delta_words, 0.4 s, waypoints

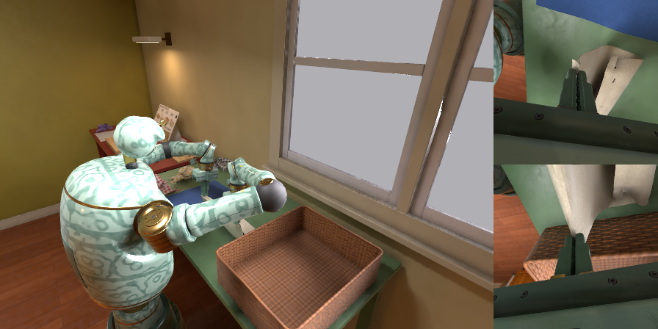R -42 649 856, -5 98 -21, 78 17 60, 2. L -198 649 1059, -9 99 -15, 78 16 61, 2. Base. Camera 819, 0 43 90, 100 0 0

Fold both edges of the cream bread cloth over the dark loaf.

R right 42 up 8 away 32 tipaway 0 close 2 L right 42 up 9 away 33 tipaway 2 tipright 2 close 2 B500500500
